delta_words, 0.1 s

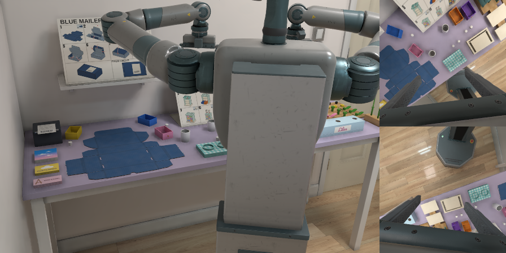R 403 419 1451, 0 100 0, -99 0 14, 128. L 43 425 1537, 0 100 0, 99 0 -14, 128. Base. Camera 762, 1 39 92, 100 -1 0

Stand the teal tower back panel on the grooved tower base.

R right 2 tipaway 0 L right 2 B525444555
